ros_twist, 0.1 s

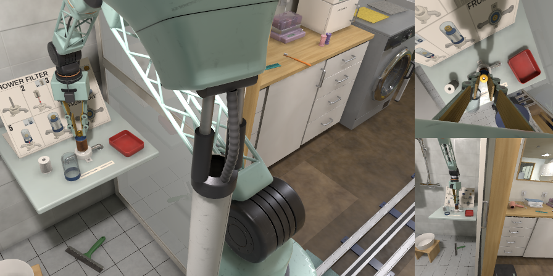R 920 16 136, 0 0 -100, -55 -83 0, 23. Base. Camera -251 454 1116, 55 -53 -64, -65 -75 7

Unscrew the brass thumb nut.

twist: {linear: {x: 0.000, y: 0.000, z: 0.000}, angular: {x: 0.00, y: 0.00, z: 1.32}}
gripper: {position: 0.000}
cmd_vel: {linear: {x: 0.000, y: 0.000}, angular: {z: 0.00}}
